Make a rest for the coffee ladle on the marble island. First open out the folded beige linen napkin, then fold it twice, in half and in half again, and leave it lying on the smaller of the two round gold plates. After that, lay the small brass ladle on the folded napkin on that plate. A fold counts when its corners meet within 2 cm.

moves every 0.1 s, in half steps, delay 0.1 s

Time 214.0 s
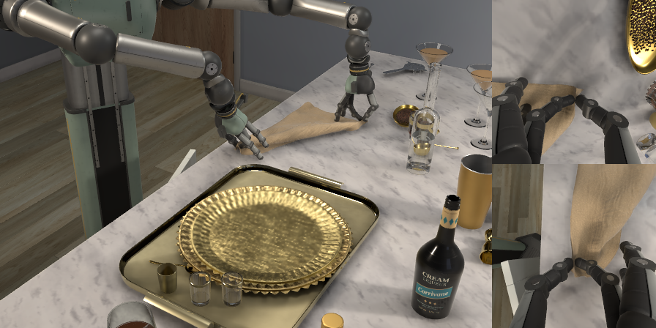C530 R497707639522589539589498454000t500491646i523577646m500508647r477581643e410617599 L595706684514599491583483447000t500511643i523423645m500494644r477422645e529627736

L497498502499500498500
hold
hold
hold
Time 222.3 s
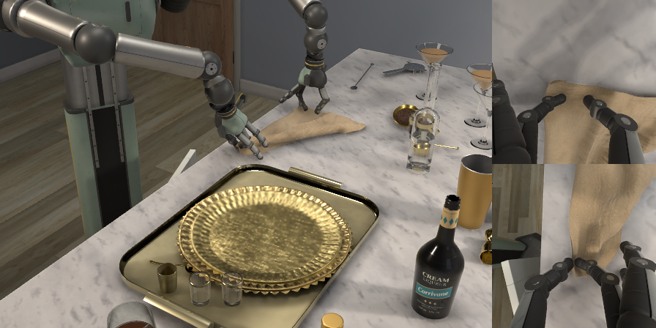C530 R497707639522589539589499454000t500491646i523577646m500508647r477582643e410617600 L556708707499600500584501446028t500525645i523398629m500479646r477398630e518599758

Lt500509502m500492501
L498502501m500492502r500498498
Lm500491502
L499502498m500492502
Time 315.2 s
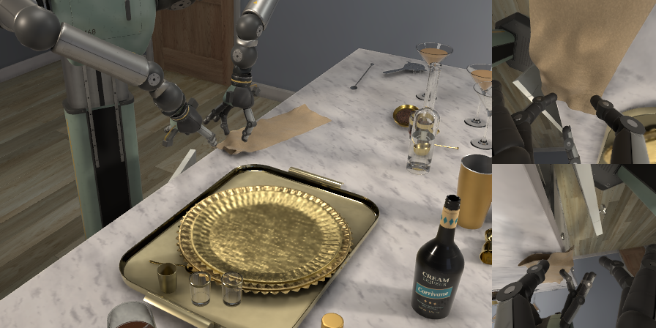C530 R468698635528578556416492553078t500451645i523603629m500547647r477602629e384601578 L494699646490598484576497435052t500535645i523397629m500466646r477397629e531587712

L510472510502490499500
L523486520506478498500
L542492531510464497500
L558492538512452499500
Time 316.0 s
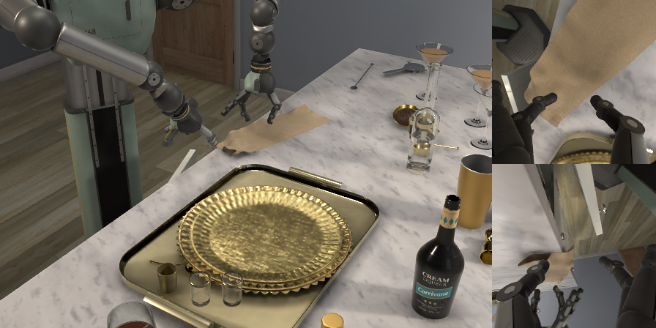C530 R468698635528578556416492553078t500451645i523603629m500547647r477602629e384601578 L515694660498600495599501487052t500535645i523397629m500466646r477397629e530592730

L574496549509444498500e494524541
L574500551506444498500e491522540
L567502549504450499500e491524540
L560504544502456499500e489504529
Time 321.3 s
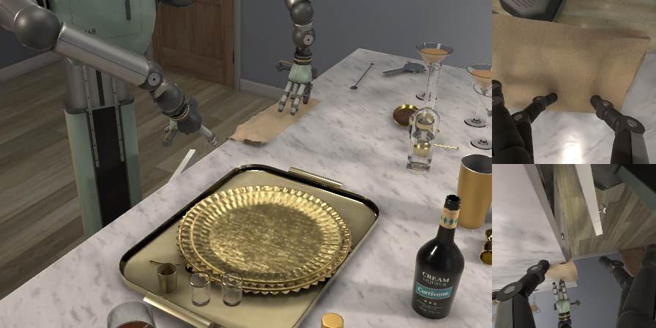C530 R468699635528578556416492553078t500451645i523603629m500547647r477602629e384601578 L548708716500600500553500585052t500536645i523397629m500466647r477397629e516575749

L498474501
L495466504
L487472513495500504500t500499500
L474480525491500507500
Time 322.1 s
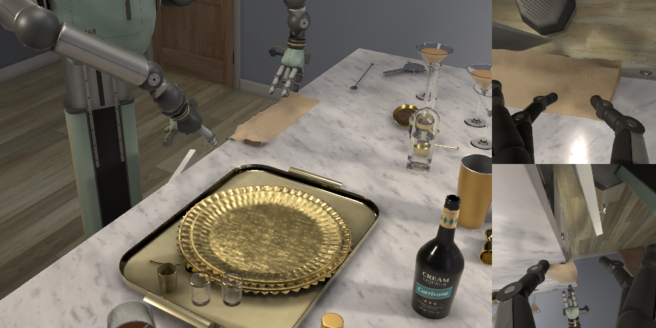C530 R468698635528578556416492553078t500451645i523603629m500547647r477602629e384601578 L537698728490598484552519583051t500535645i523397629m500466647r477397629e503563756

L440484570474502518500
L446500563474500518500
L452522553475500517500
L464538541478500515500
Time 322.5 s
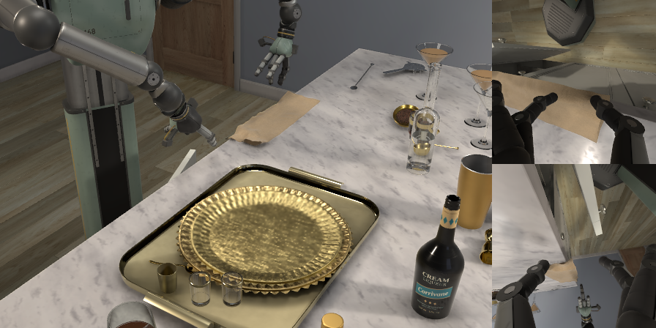C530 R468698634528578556416492553078t500451645i523603629m500547647r477602629e384601578 L525698741477591465549542577051t500535645i523397629m500466647r477397629e498565763

L479542525485500510500
L490536510494500505500
L497518502498500501500
L497504500
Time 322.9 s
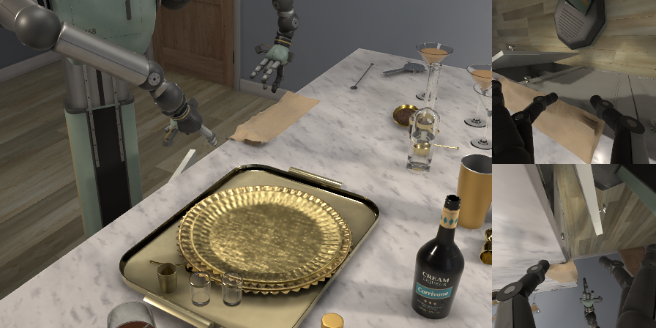C530 R469699635528578556416492553078t500451645i523603629m500547647r477602629e384601578 L522705744473587458546550573051t500535645i523397629m500466647r477397629e501572766

hold
hold
L510484510
L524472517499502498500
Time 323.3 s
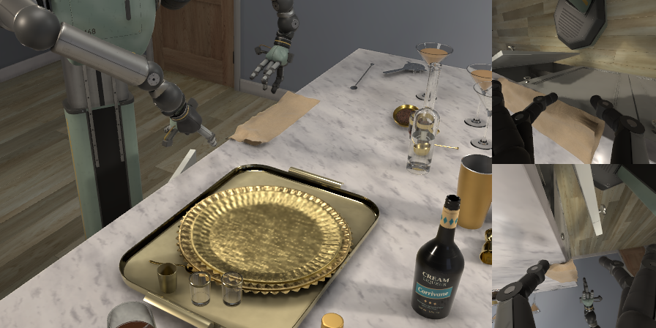C530 R468698635528578556416492553078t500451645i523603629m500547647r477602629e384601578 L523704745473587458546550573051t500535645i523397629m500466647r477397629e501572766

L541468513
L552472502
L553486484
L543502471
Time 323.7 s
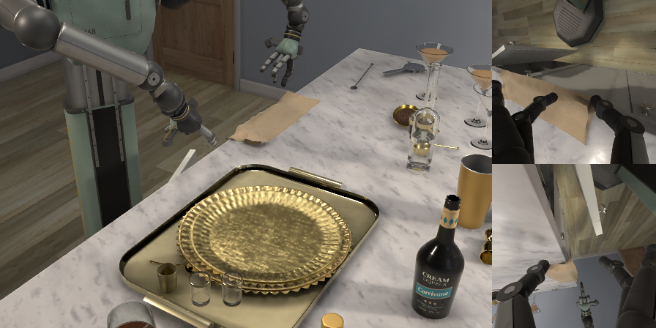C530 R468698635528578556416492553078t500451645i523603629m500547647r477602629e384601578 L534699745473587458547550573051t500535645i523397629m500466647r477397629e503572764

L523520474
L506528485
L495522491
L492510493
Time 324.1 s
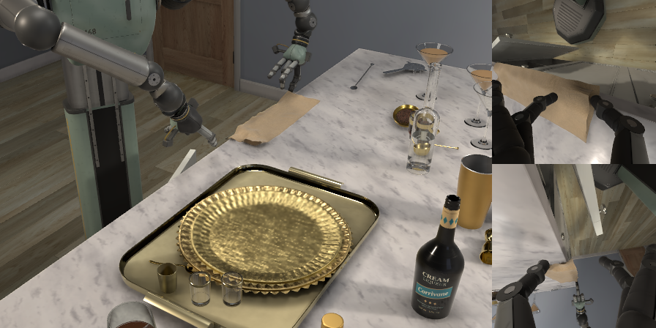C530 R469699635528578556416492553078t500451645i523603629m500547647r477602629e384601578 L537704741473587458547550573051t500535645i523397629m500466647r477397629e506577763

L490502490
L486498486
L484496482
L482496484
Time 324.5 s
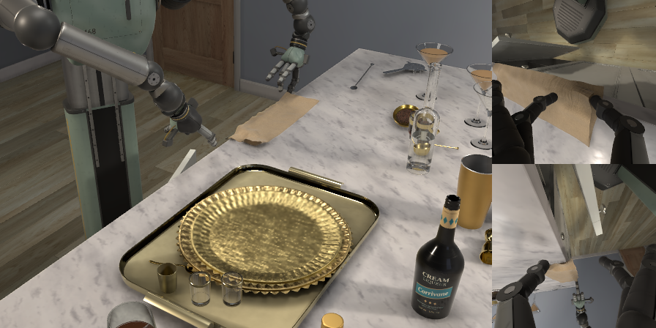C530 R468698634528578556416492553078t500451645i523603629m500547647r477602629e384601578 L535705738473587458547550573051t500535645i523397629m500466647r477397629e506576763

L481492492
L480486503
L477482513
L474480518
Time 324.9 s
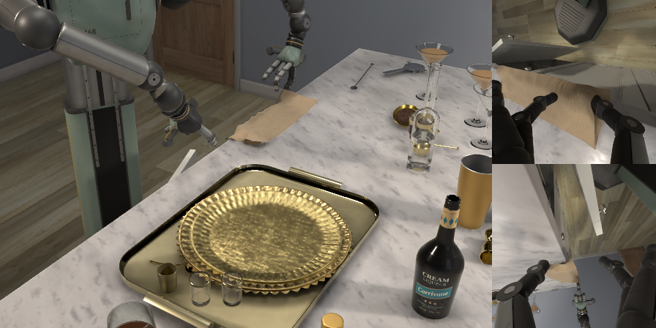C530 R468699635528578556416492553078t500451645i523603629m500547647r477602629e384601578 L531702737473587458547550573051t500535645i523397629m500466647r477397629e504573764

L469482522
L467488523
L467500523
L473512521
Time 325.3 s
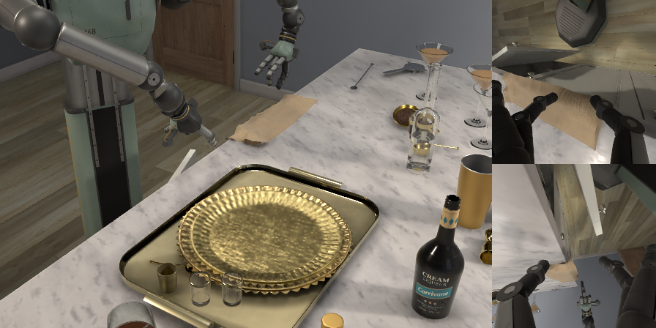C530 R468698635528578556416492553078t500451645i523603629m500547647r477602629e384601578 L525700742473587458547550573051t500535645i523397629m500466647r477397629e500569765

L481520512
L489520506
L494512502
hold
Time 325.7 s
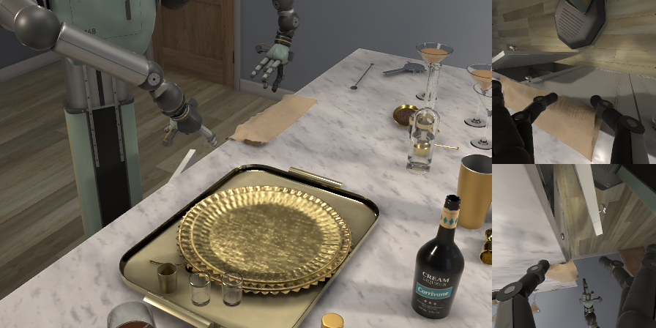C530 R469699635528578556416492553078t500451645i523603629m500547647r477602629e384601578 L523704744473587458547550573051t500535645i523397629m500466647r477397629e501572766

hold
hold
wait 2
L496514498
L495528494
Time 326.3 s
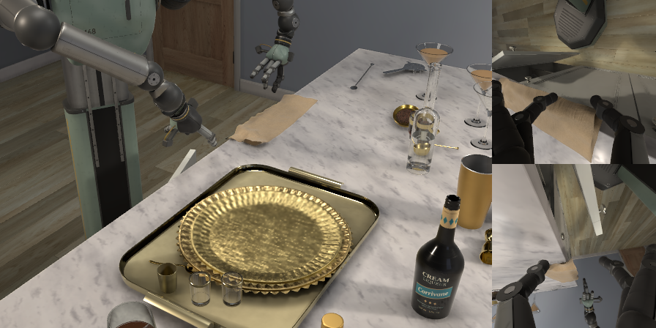C530 R468698635528578556416492553078t500451645i523603629m500547647r477602629e384601578 L522706744473587458547550573051t500535645i523397629m500466647r477397629e502573766

L500536487
L506532485500498500500
L515520480
L523508477500500500500
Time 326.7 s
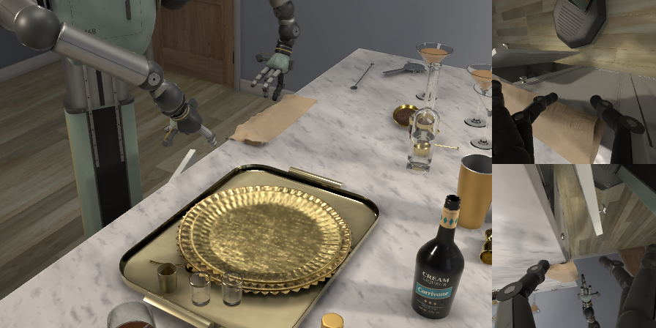C530 R469699635528578556416492553078t500451645i523603629m500547647r477602629e384601578 L524712740473587458547550573051t500535645i523397629m500466647r477397629e505579766

L527494479
L524484481
L517472489
L506464495
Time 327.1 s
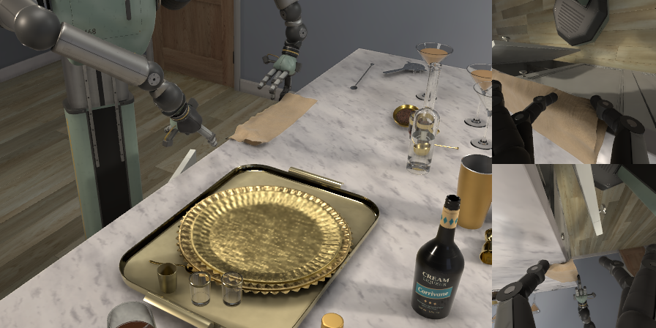C530 R469699634528578556416492553078t500451645i523603629m500547647r477602629e384601578 L530710736473587458547550573051t500535645i523397629m500466647r477397629e506578764

L502462499
L502468499
L505478496
L508488494
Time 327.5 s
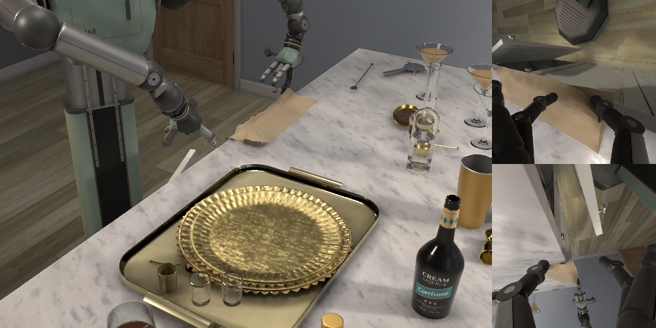C530 R468698635528578556416492553078t500451645i523603629m500547647r477602629e384601578 L531703735473587458547550573051t500535645i523397629m500466647r477397629e504574764

L517496489
L523498484
L528498481
L526498482
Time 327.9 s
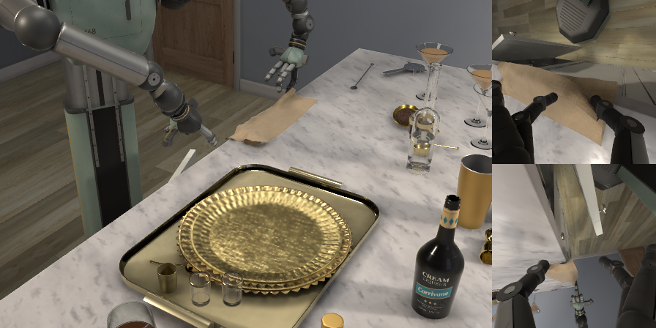C530 R469699635528578556416492553078t500451645i523603629m500547647r477602629e384601578 L536703732473587458547550573051t500535645i523397629m500466647r477397629e506575763

L522498483
L517498486
L508498494
hold
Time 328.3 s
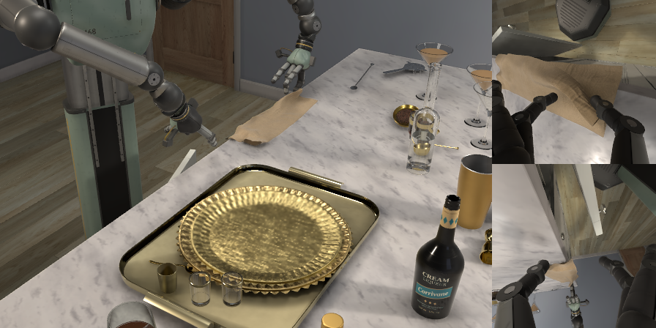C530 R468699635528578556416492553078t500451645i523603629m500547647r477602629e384601578 L541703729473587458547550573051t500535645i523397629m500466647r477397629e508577762

hold
hold
L487486513t500497500m500503500
L480474523500506497500t500495500m500506500
L485468522504522486500t500495500
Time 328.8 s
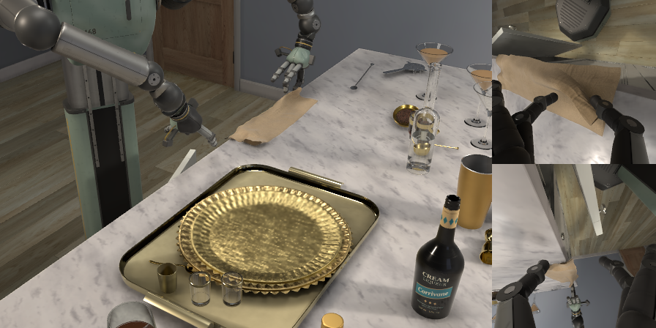C530 R469699635528578556416492553078t500451645i523603629m500547647r477602629e384601578 L539701732473587459548550572047t500533645i523397629m500469647r477397629e506574762

L494470518507538477500t500494499i500502502m500509498r500502501
L503472510508548471500t500499500i500500501m500501500r500500501
L511478504509550470500t500499500
L515482503508552471500
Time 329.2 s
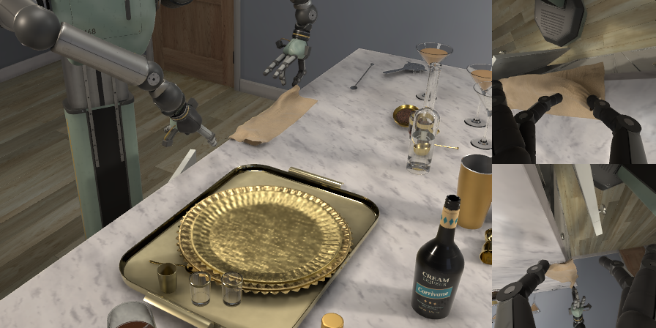C530 R468699634528578556416492553078t500451645i523603629m500547647r477602629e384601578 L540695734480594472578533554039t500530645i523397629m500473647r477398629e504564756

L515484503507554474500m500499500r500499500
L514488502508554478500i500499499
L513492497508556481500
L515498496506556482500i500498498
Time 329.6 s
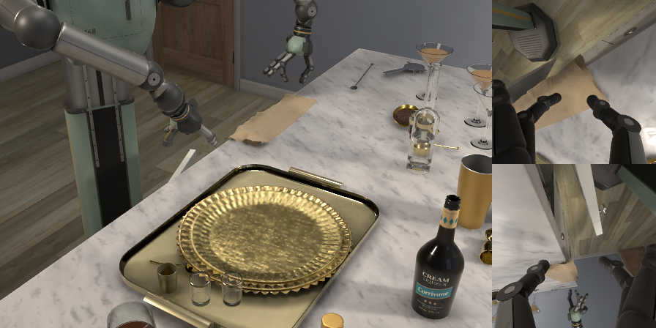C530 R468699635528578556416492553078t500451645i523603629m500547647r477602629e384601578 L544693735487598485597516518040t500530645i523399631m500472647r477397629e505559748

L516500495508556484500
L513500494509556485500
L513498494507558487500
L515498496507556487500
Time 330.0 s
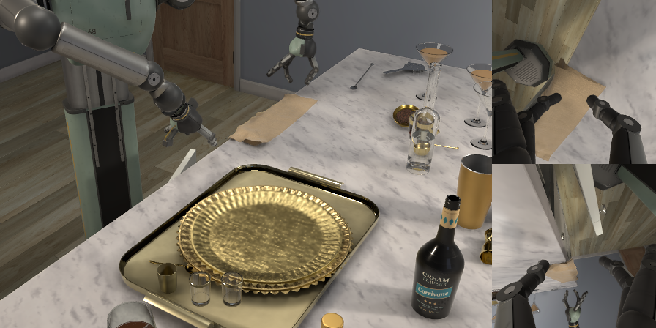C530 R469699634528578556416492553078t500451645i523603629m500547647r477602629e384601578 L548693734493600495597505475040t500530645i523399631m500472647r477397629e508557740

L513500497506550488500
L508500497505538491500
L505498496502526493500
L502498499502514496500
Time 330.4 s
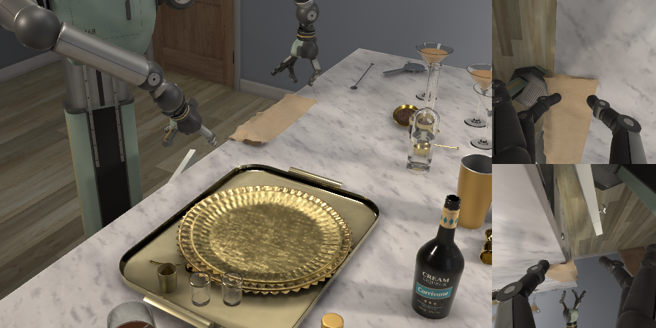C530 R468699634528578556416492553078t500451645i523603629m500547647r477602629e384601578 L551694733499600500585500447040t500530645i523399631m500472647r477397629e509556736

hold
L497498502
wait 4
L497496500
hold
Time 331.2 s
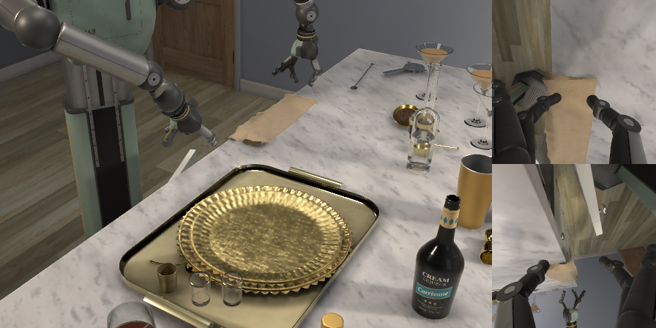C530 R468699635528578556416492553078t500451645i523603629m500547647r477602629e384601578 L551694733500600500584500446040t500530645i523399631m500472647r477397629e509555735

hold
hold
L493504498
L490516490
L486526486
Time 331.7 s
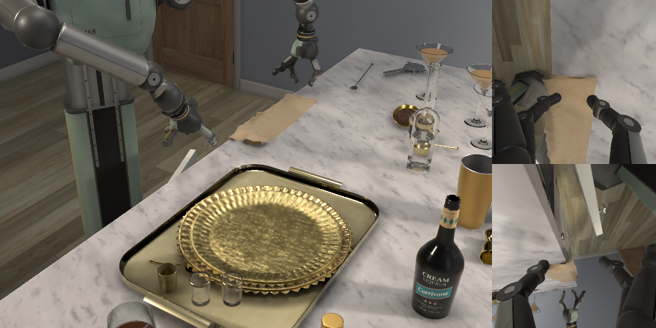C530 R468698635528578556416492553078t500451645i523603629m500547647r477602629e384601578 L550695732500600500584500446040t500530645i523399631m500472647r477397629e510556735

L484532482
L482534481
L484534480
L485532484
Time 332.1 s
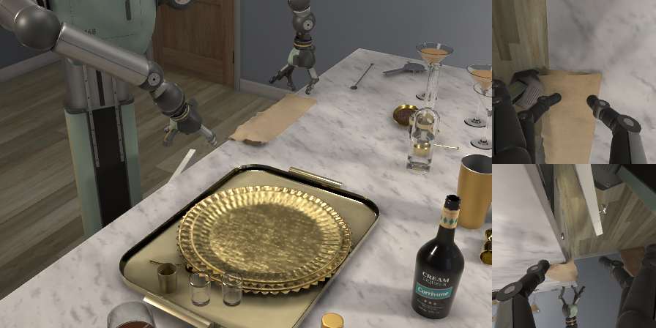C530 R469699634528578556416492553078t500451645i523603629m500547647r477602629e384601578 L548702728500600500584500446040t500530645i523399631m500472647r477397629e514561736

L489530489
L493522495499500498500
L494516499
L496508501
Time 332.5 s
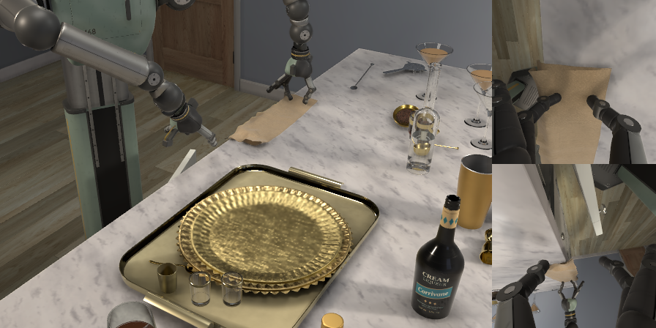C530 R468699635528578556416492553078t500451645i523603629m500547647r477602629e384601578 L546708726500600500584500446040t500530645i523399631m500472646r477397629e517565736

hold
L500502500
L500500500
Lm500499501
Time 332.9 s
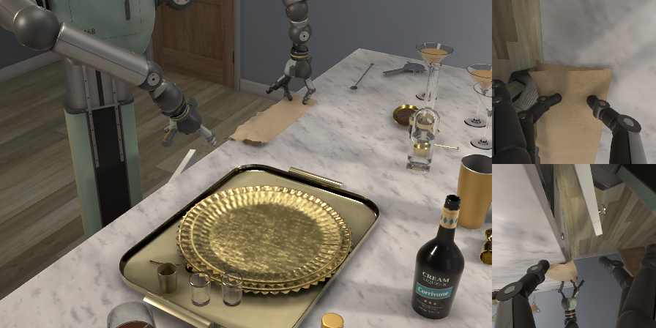C530 R468699634528578556416492553078t500451645i523603629m500547647r477602629e384601578 L546708726500600500584500446039t500530645i523399631m500473646r477397629e517566736

Lm500499501
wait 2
L499500498m500499502
L502500496
L508500494
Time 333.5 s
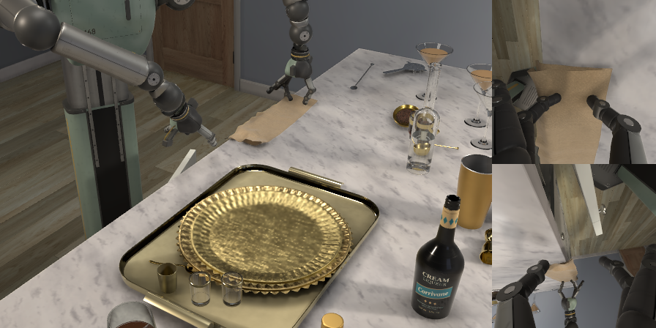C530 R468698635528578556416492553078t500451645i523603629m500547647r477602629e384601578 L546708726500600500584500446040t500530645i523399631m500471647r477397629e517566736

L509502493
L509502493
L509500493m500502500
L508500494m500503500
